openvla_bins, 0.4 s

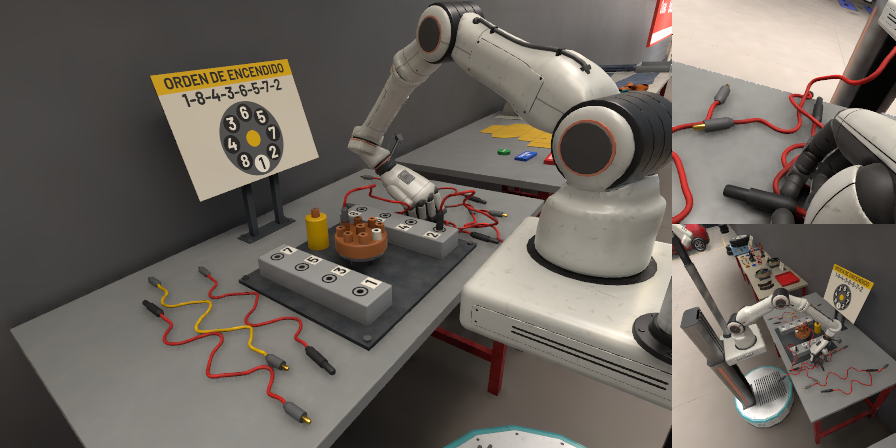R 267 -14 1176, 33 74 59, 64 29 -71, 0, tips 25 52 153, 26 82 155, 9 62 97, -14 57 87, -30 57 78. Base. Camera 1328, -7 -90 -43

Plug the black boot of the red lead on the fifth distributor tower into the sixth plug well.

128 126 127 128 128 128 0 128 129 127 128 128 128 128 128 124 127 129 125 127 129 125 128 128 128
